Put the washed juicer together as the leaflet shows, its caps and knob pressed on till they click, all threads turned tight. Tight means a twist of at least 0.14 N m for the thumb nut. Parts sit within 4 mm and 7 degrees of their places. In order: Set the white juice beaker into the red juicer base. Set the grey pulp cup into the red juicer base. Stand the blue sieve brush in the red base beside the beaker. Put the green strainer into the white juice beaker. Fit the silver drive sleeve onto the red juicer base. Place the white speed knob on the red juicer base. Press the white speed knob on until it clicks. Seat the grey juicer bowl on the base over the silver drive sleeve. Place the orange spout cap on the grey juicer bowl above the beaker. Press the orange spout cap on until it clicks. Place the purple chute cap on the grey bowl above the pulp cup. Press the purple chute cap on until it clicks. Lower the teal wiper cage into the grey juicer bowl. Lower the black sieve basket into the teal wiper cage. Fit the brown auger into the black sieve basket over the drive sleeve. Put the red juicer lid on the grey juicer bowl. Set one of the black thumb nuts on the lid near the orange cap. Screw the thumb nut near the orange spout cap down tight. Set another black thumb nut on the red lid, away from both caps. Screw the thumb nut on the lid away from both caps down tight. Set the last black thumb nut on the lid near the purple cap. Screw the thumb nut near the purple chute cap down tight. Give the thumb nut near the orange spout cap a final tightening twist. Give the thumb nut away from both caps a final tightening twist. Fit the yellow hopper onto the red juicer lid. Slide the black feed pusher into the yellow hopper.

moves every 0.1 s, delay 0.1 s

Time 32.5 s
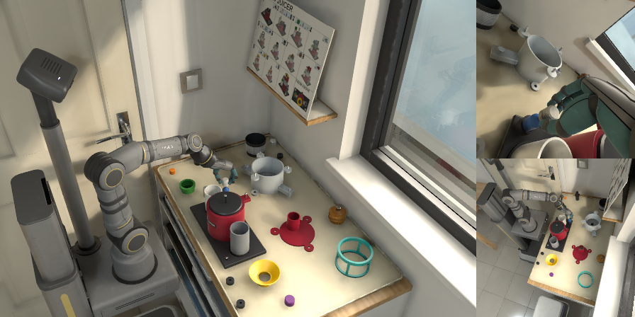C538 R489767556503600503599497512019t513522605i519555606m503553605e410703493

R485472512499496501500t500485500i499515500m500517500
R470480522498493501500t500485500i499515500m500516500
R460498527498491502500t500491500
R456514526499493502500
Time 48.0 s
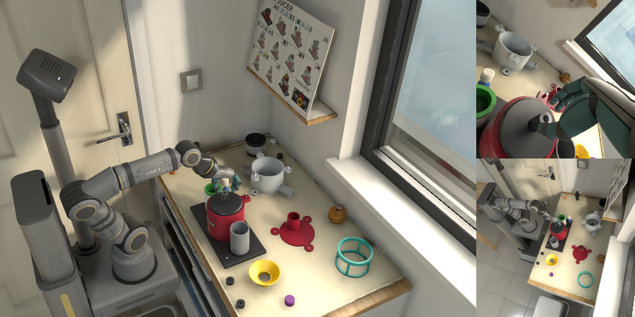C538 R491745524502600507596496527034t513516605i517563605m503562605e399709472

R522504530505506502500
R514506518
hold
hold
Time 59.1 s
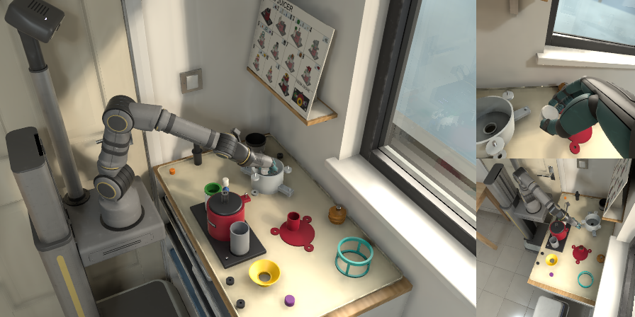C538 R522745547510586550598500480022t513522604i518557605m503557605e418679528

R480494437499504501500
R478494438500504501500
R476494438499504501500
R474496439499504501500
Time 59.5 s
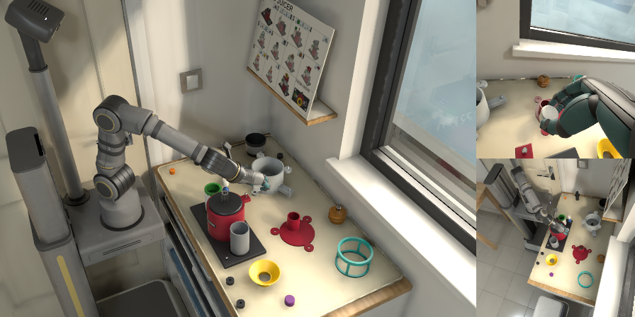C538 R514742521512586549597501475022t513522604i518557605m503557605e412678526

R472498440499505501500
R469502443500506501500
R466509446499506502500
R466523454499506502500
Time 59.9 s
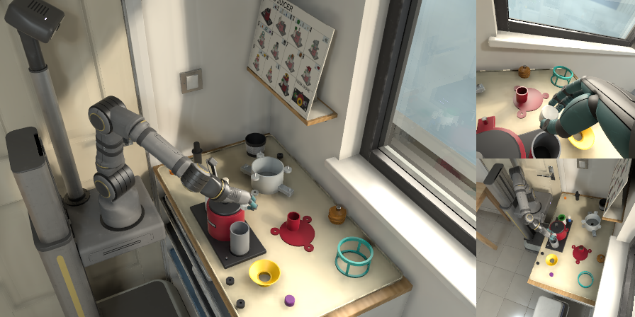C538 R504742500515587547595501469022t513522604i518557605m503557605e410678525

R469537464499506502500
R477551478499505502500
R486560488
R493564496500502501500
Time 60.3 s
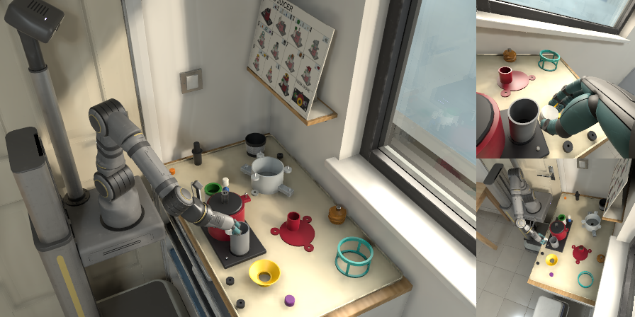C538 R493756487516588545593503463022t513522604i518557605m503557605e410679522

R497563498
R498551500
R500536500
R500519500
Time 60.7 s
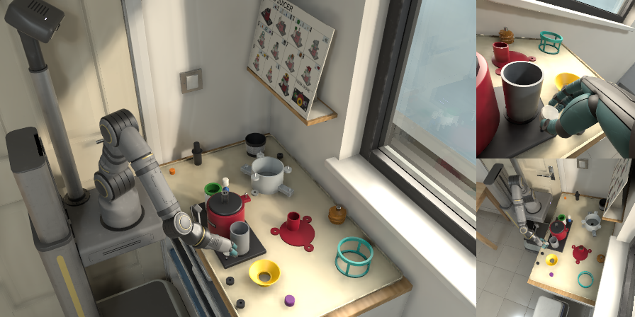C538 R492775487516587546592503461022t513522604i518557605m503557605e419682514

hold
hold
hold
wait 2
R501500501
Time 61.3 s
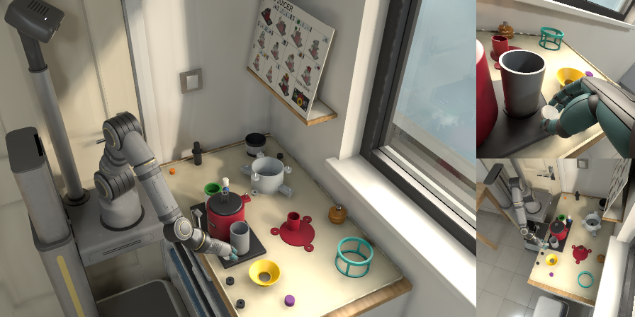C538 R492780487516588545592503461022t513522604i518557605m503557605e421683512

hold
hold
R501500501
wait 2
R500504502498500500500
R499508504497500500500
R499511504497500500500
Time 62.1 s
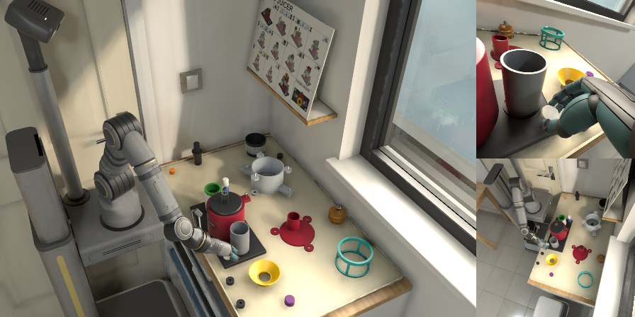C538 R492781487516588544592503461022t513522604i518557605m503557605e421683512

R499510502
R500507501
hold
hold
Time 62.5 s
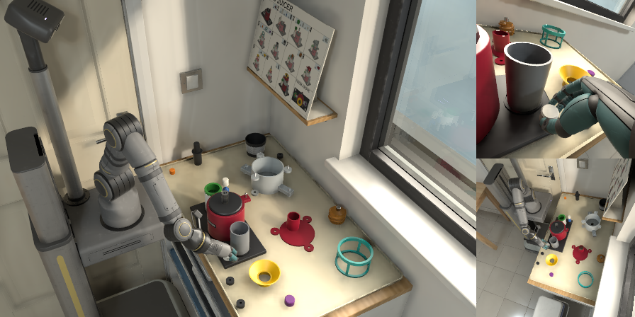C538 R492783488517589543592501461021t515523604i518558605m503556605e422683512

hold
R500499501t498509498m500497499
R500495500
R501495500
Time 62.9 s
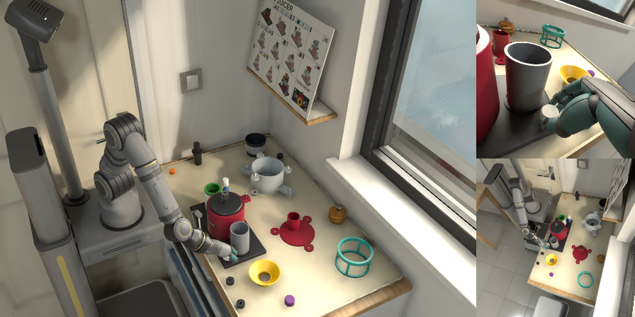C538 R492783488516589542592502461021t515523604i518558605m503556605e422683512

R501496500
hold
hold
hold
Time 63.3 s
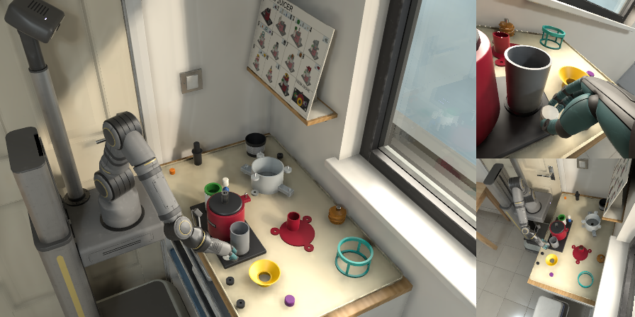C538 R492781488516589543592502461022t513522604i518557605m503556605e421683513

R500500500503500498500
R499501499506500497500
R498502499507500497500
R499504499506500498500e501504489
R501503500
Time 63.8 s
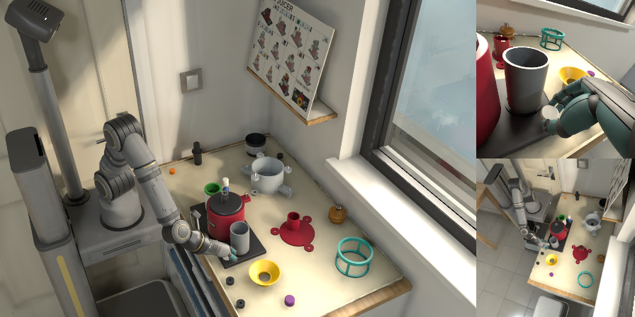C538 R491782488518586547592501461022t513522604i518557605m503556605e422684511

R502502501
R501500503
R499500503
R498500502
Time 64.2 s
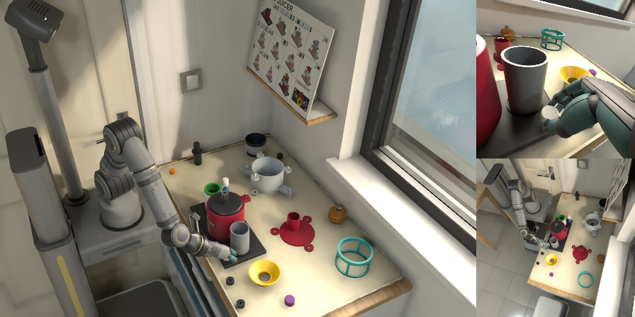C538 R491782488519585550592502461022t513522604i518557605m503556605e422684509

R498500500
R498500498
R499501497
R501501497
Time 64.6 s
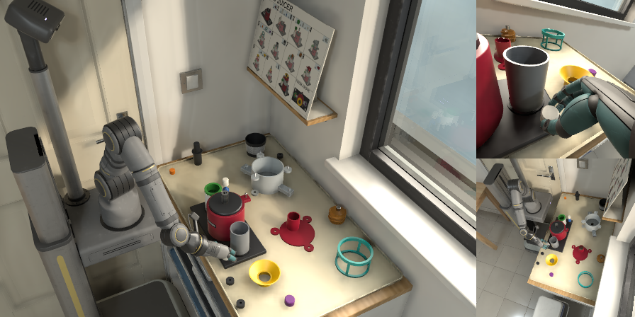C538 R491782488519585550592502461022t512522604i518557605m503557605e422684509

R502500498
R503500499
R504500501
R503500502
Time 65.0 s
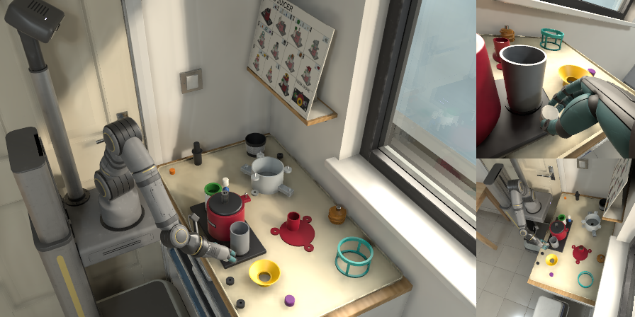C538 R491783487519584550592502461022t512522604i518557605m503556605e422685509

R502500503
R500500502
R499501501t502512497
R499503500
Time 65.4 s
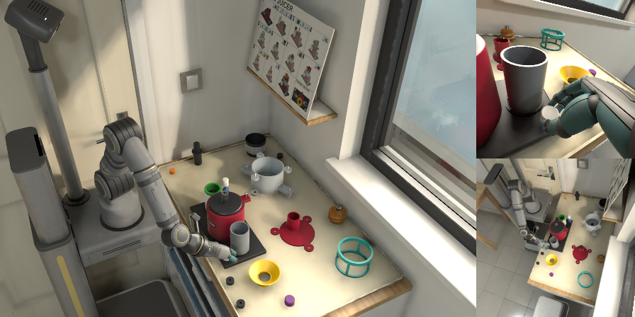C538 R491783488519585550592502461022t512522604i518557605m503556605e422685509

R500505500
R500504500
hold
hold
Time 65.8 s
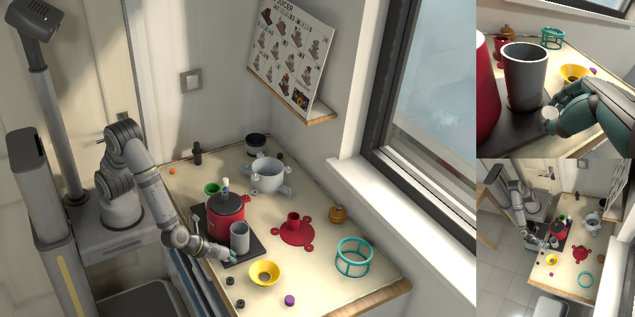C538 R491784488519584550592502461022t513522604i518557605m503556605e423685508

hold
R501501500t501506499i500496499m500499500
R501502500t500499500i500499500m500499500
Ri500501500m500501500
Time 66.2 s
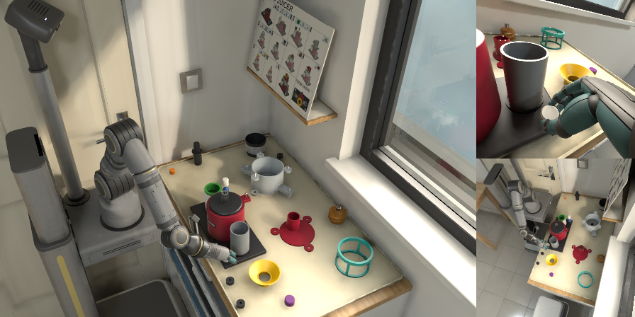C538 R491784488519585550592502461022t513522604i518557605m503556605e423685508

R500501501t500498500i500502500m500502500
Rt500498500i500502500m500503500
R500499501t500497500i500503500m500503500
R501492500t500494500i500506500m500507500
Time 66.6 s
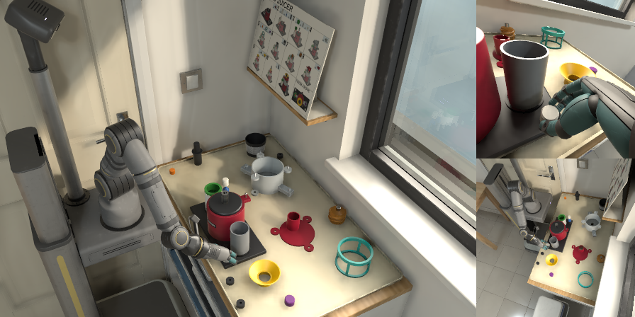C538 R491785488519585550592502461026t513520604i518559605m503558605e423685508

R501486500
R501487500
hold
hold
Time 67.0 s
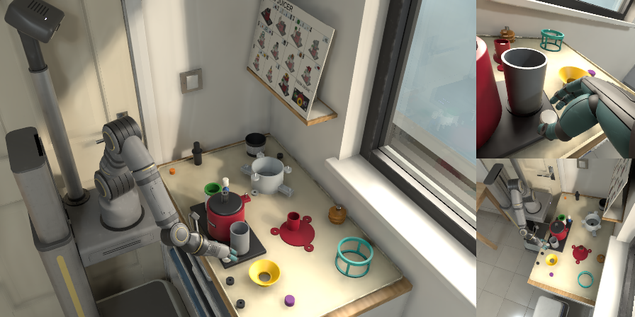C538 R491781488519585550592502461037t513515604i518565605m503564605e421684510

hold
R501499501495500502500t500504500i500497500m500497500
R501499502490500504500t500506500i500495500m500495500
R502499503485500506500i500495500
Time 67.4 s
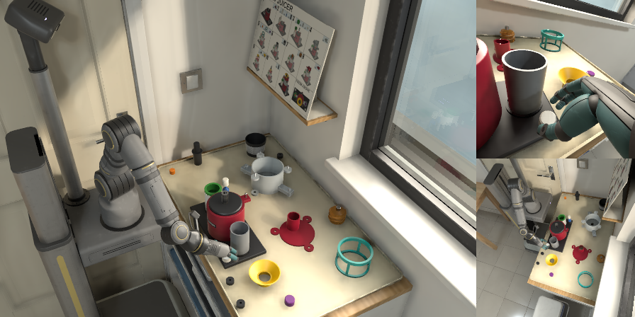C538 R491781488518586547592502461036t513515604i518564605m503564605e421684510

R502500503482500507500t500505500i500495500m500495500
R503500504480499508500t500504500i500495500m500495500
R502499504479499508500t500504500i500495500m500495500
R502500504479500509500t500504500i500494500m500495500
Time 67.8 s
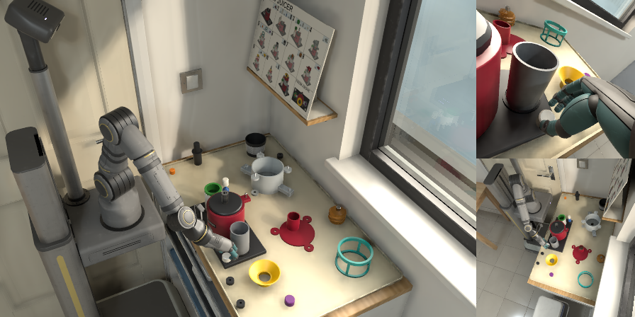C538 R491781488511595530592501461025t513521605i518559605m503558605e418681516

R502500503480500508500t500504500i500494500m500495500
R502500502483500507500t500504500i500494500m500495500
R502500502488500504500t500504500i500494500m500495500
R502504501493500502500t500505500i500494500m500495500
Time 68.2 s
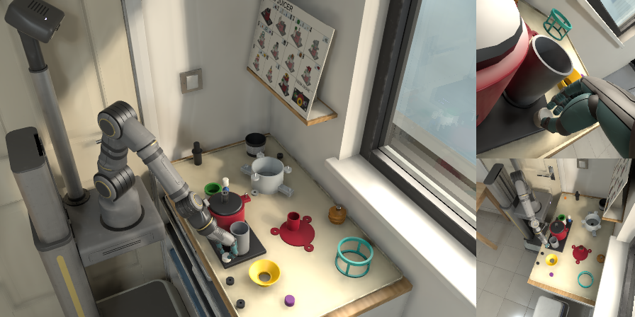C538 R491781488501600504592501461013t513526605i518551606m503552605e417680521

R502508501t500505500i500494500m500495500
R501510500t500505500i500494500m500495500
R500512501t500505500i500495500m500495500e502503484
R500515501t499506500m500495500e500504478
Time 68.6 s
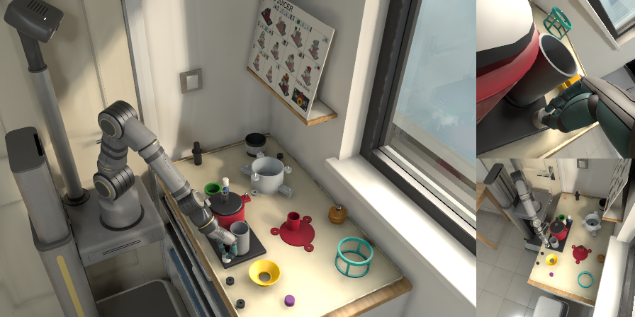C538 R492782488501600499592499461004t513529605i518546606m503546605e417680521

R501517501t499506500e498506473
R504501499500500501500m500499500e501500501
R505502499500500501500t499505498i499491497m501498499e503500506
Re504500505
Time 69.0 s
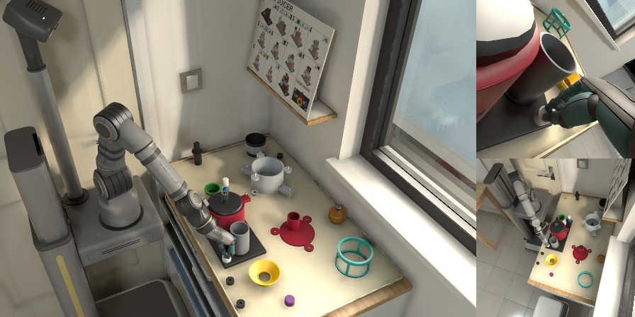C538 R491782488502600499592498461000t515533605i519546607m503542605e416680518

R504502499t499506498
Rm500499500
R503501499
R503500500
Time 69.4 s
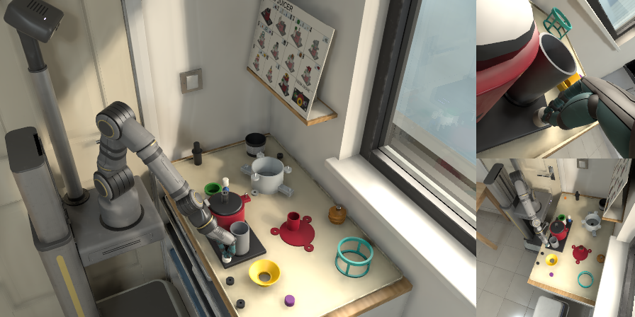C538 R491782488501600499592498461000t514531605i518541605m504541604e416680520

R503499500t499507498
R502498500
hold
R501494501
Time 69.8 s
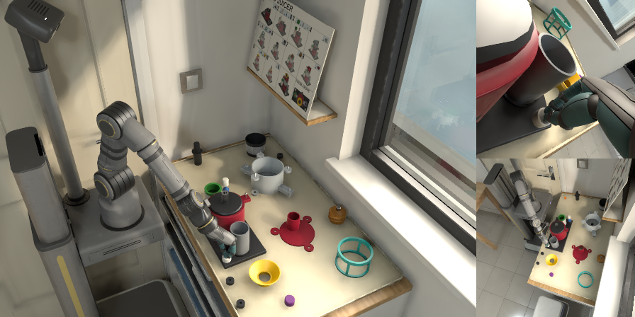C538 R492781488501600499592499461000t513534605i518542605m504541605e416680521

R502490502501500501500
R502488502
R501491501
R500496500500501501500
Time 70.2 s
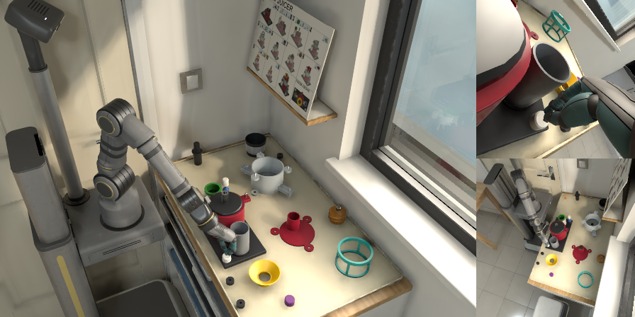C538 R492778488501600500592499462000t513534605i518542605m504541605e416679523

hold
hold
hold
hold
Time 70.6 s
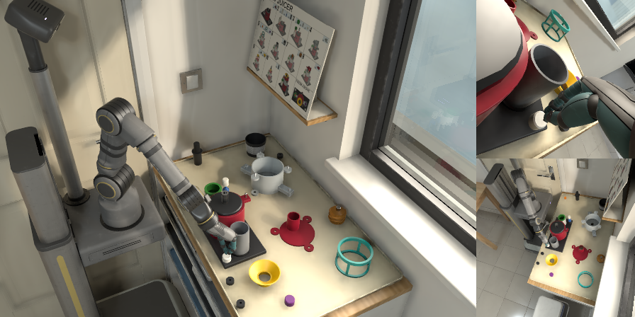C538 R492778488500600500592500461000t513534605i518542605m504541605e415679524

hold
R501486500
R501471501t500502499i499500500m500503500
R502452501t500496500i500507501m500509501
R501442501t500491500i500513501m500512501
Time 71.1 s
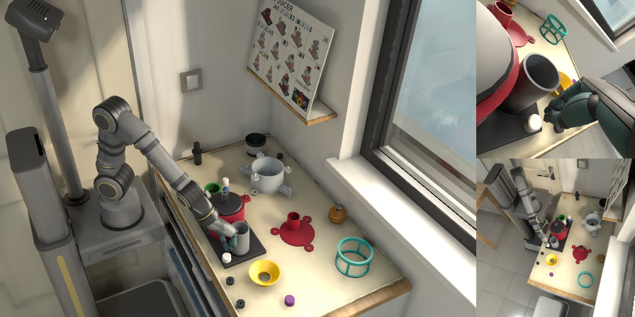C538 R492771489500600500592500461000t513534605i518543605m504542605e412678525

R503435501t500491500i500513501m500512501
R505434504t500493500i500508500m500507500
R510435508i500503499
R516438514
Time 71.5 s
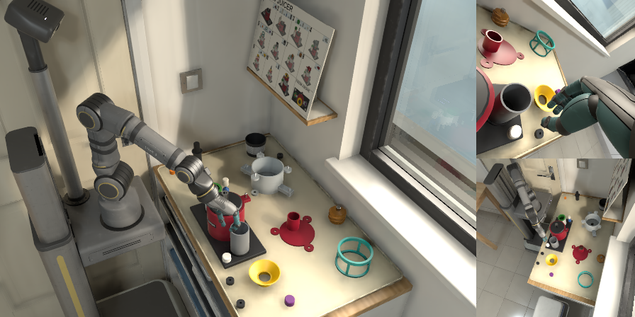C538 R493748490500600500592500461016t513525605i518555606m504554606e401677528

R524445523500500500500
R531455533499501499500
R536471543499501498500
R537485551499501497500
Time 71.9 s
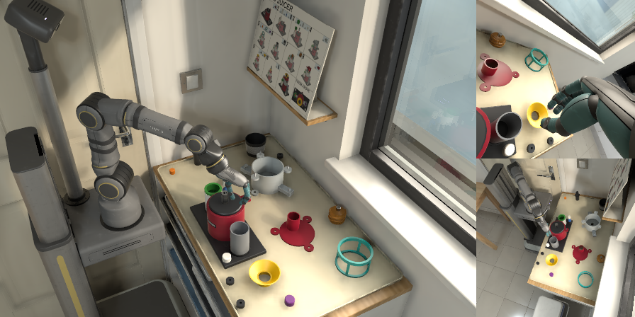C538 R500731496501600500592499460017t513524605i518555605m504554605e401677528

R535498556499502497500
R531506559499502497500
R526512561499503496500
R521515562498503495500
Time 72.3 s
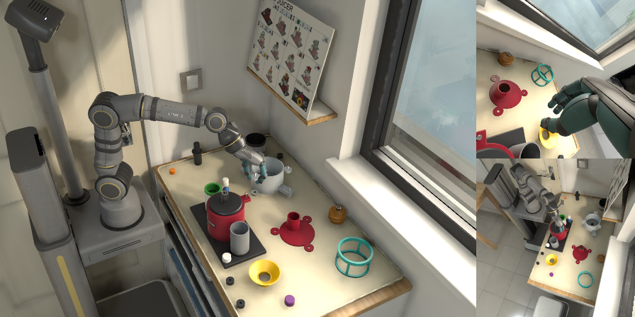C538 R513728516504600498591496458017t513524605i518555605m504554605e408678530

R516518563498503495500
R511519564498503495500
R507520564498503495500
R503521564498504494500
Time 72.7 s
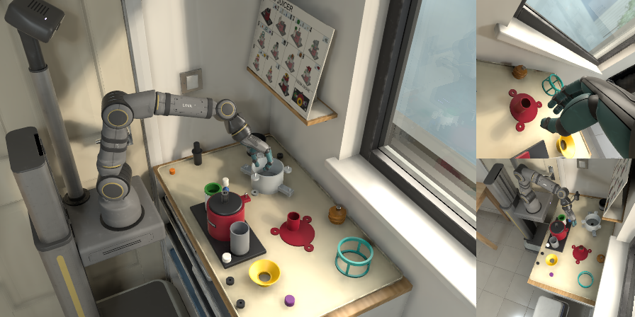C538 R519735541510599494589489455017t513524605i518555605m504554605e415679532

R499523564497504494500
R497524563497504494500
R495525562497504494500
R493527561497504494500e521514530
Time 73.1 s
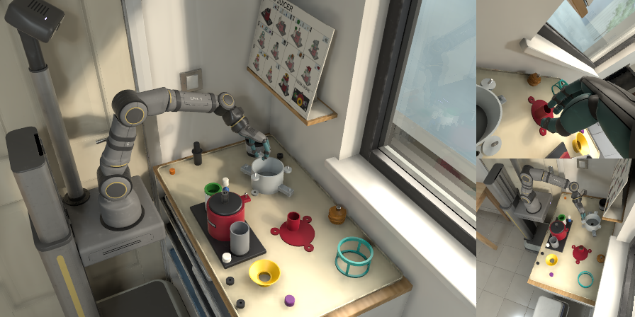C538 R519742561515598490586482452017t513524605i518555605m504554605e422681538

R492530560497504494500
R491533556497504495500
R493534543498503496500
R495532529
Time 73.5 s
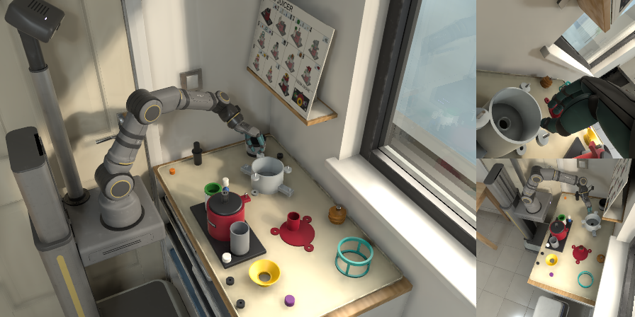C538 R516754585522596485581473448017t513524605i518555605m504554605e430687550

R498522514
R499511505
hold
R500500499500500500500
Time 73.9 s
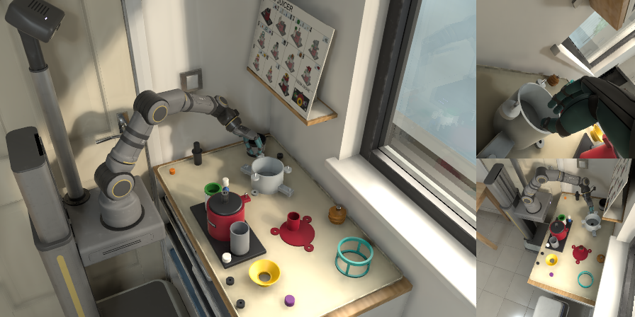C538 R515761590524596484580472447017t513524605i518555605m504554605e433692556

hold
R501501499
R501508500
R501517499
R501525499
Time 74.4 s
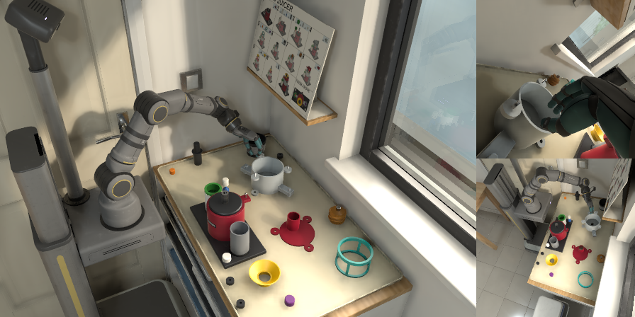C538 R515763590524596484580472447017t513524605i518555605m504554605e434692556

R500527499
R500525500500500499500
R500520499
R501513499
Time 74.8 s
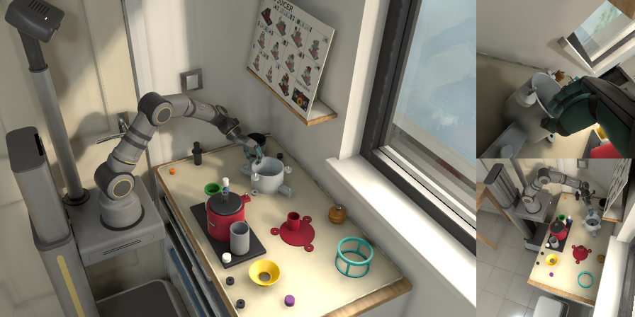C538 R515771590524596484580471447017t513524605i518555605m504554605e436695559

hold
hold
hold
R500501500t500504500i500498500m500497500
R500502500t500506500i500495500m500495500
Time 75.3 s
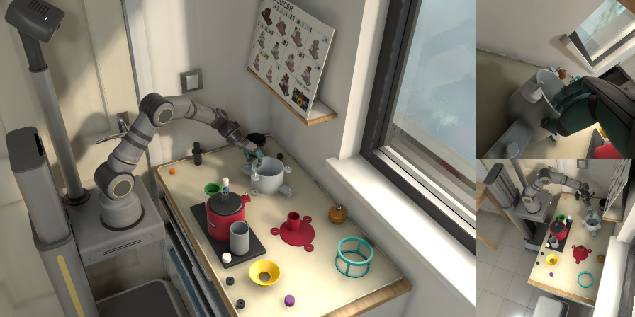C538 R515774590524596484580471447017t513524605i518555605m504554605e437696560

R500502501t500506500m500495500
R500501500t500506500i500495500m500494500
Rt500505500i500495500m500494500
Rt500505500i500495500m500494500
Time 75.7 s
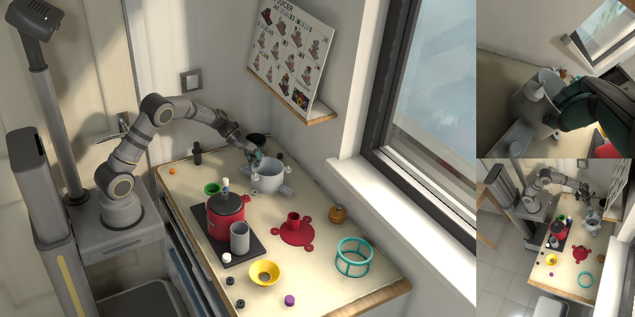C538 R515775591524596484580471447006t513531605i518549605m504548606e437696560

Rt500500499i500495500m500494500
Ri500495500m500499499
Rt502518493i499490496m500493496
Rt504535482i498481489m501489493
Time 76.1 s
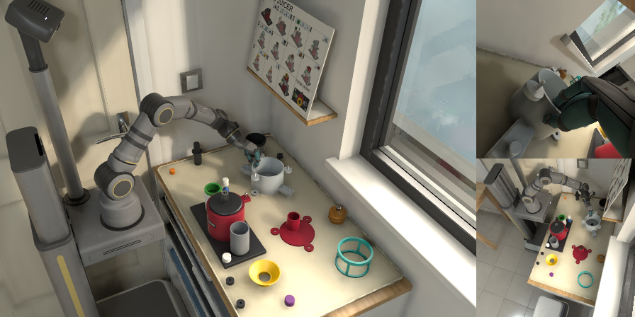C538 R515775590524596484580471447001t513531604i518544606m504545606e437696560

Rt507544469i497474481m501485490
Rt507541470m501484490
Rt507539471
Rt507539472
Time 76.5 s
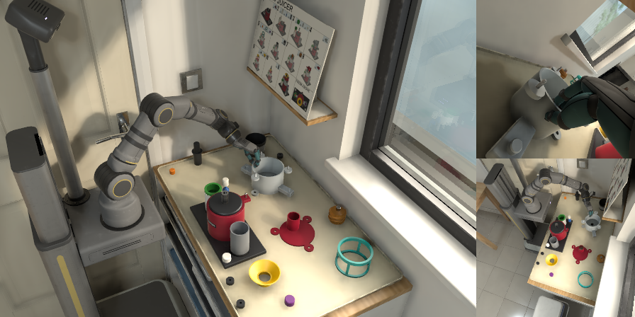C538 R515775591524596484580471447000t512536604i518544605m503545606e437696560

hold
R500497499
R500483499
R500466499
R500448500501499501500
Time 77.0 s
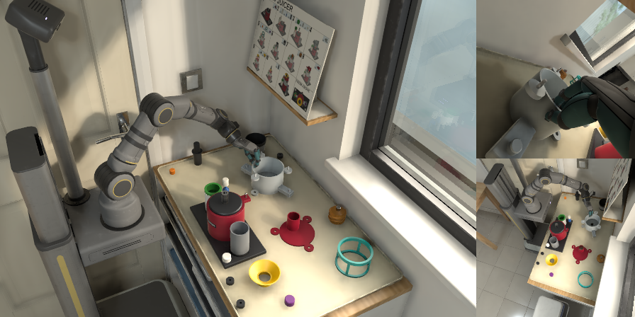C538 R515774590524596484580471447000t512536604i518544605m503545606e436696559

R499438499502497502500
R499433498504494504500
R498433497506489505500t508538472m502482489
R497437497507484506500
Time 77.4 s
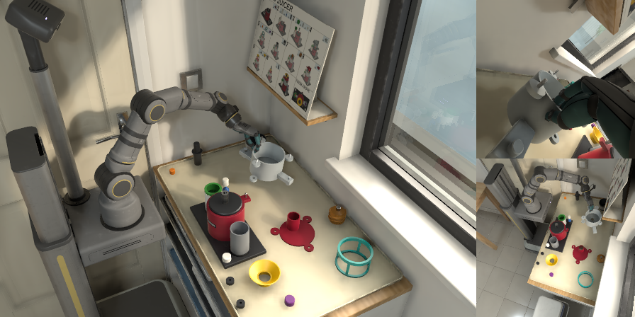C538 R515757590523596486582473449000t512536604i518544605m502545606e431689553

R496443496507480506500
R495452496506478506500
R495461496504478505500
R497475497502485503500
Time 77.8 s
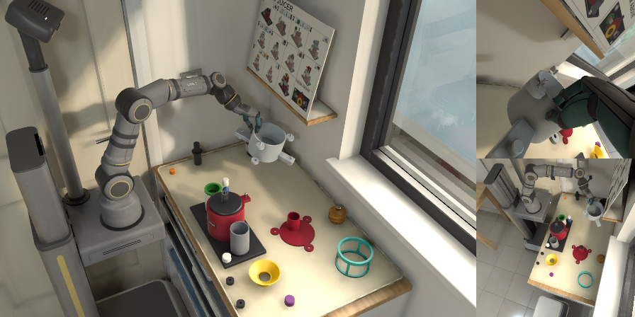C538 R513734590516599500593485467000t512536603i518545605m504546606e422682544

hold
R500497499500498500500
hold
hold
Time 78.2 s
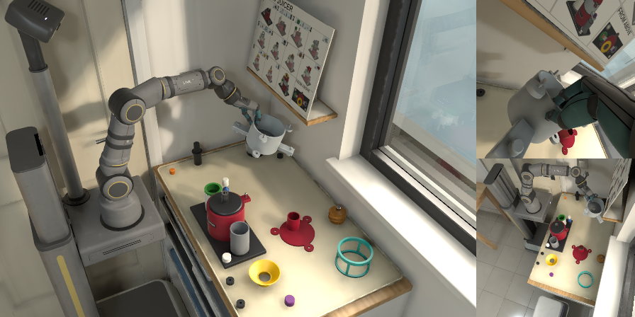C538 R512728589512599504597489480000t512536603i518545605m504546606e419681540

hold
Rt507537474m501481488
hold
R500500499
hold
